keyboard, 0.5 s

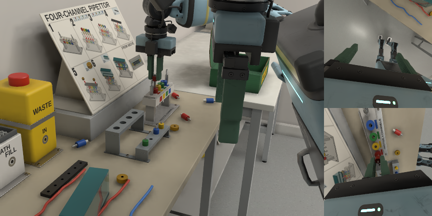R -8 356 1130, 0 100 1, 94 0 -35, 14. L 84 176 431, 0 100 0, 10 0 99, 110. Base. Camera 502, 1 38 93, 100 -4 0

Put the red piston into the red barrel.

R> f12 x14
